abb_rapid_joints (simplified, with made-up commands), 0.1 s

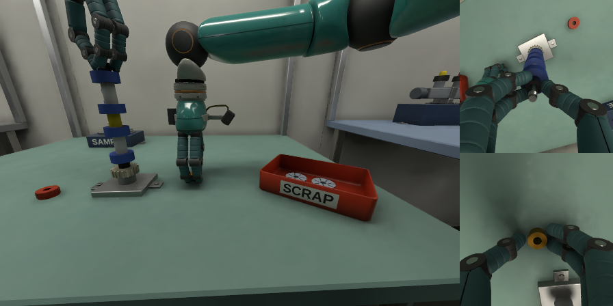R joints 108 47 -79 95 88 -83 -88, 518 -67 17, 0 0 -100, -94 35 0, 25, tips 0 -22 146, 12 21 147, -12 21 147. L joints 146 52 -102 87 -58 83 105, 527 68 224, 1 -2 -100, 70 72 -1, 9, tips 0 13 145, 12 -13 146, -12 -13 146. Torso joints 377. Base. Head -19 18. Camera 182 -30 164, 90 -31 -30, -32 -95 0
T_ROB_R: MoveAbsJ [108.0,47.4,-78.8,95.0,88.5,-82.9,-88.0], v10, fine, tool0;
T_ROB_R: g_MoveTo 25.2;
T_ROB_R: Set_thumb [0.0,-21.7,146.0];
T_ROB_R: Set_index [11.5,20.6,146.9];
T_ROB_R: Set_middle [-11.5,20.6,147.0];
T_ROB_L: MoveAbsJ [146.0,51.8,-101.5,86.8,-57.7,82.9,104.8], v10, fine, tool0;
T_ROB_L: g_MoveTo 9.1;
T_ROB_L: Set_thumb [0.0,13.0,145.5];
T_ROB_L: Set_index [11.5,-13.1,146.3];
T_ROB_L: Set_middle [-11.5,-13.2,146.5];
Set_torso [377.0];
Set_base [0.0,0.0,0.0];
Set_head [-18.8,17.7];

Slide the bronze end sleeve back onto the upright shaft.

T_ROB_R: MoveAbsJ [107.9,47.3,-78.9,94.9,88.4,-82.8,-88.0], v20, fine, tool0;
T_ROB_R: g_MoveTo 14.8;
T_ROB_R: Set_thumb [0.0,-15.7,145.9];
T_ROB_R: Set_index [11.5,14.6,146.9];
T_ROB_R: Set_middle [-11.5,14.7,147.0];
T_ROB_L: MoveAbsJ [146.0,51.6,-101.5,86.4,-57.6,83.1,104.5], v20, fine, tool0;
T_ROB_L: g_MoveTo 12.7;
T_ROB_L: Set_thumb [0.0,15.5,145.5];
T_ROB_L: Set_index [11.5,-15.7,146.2];
T_ROB_L: Set_middle [-11.5,-15.7,146.5];
Set_base [0.1,0.0,0.0];
Set_head [-18.7,17.7];
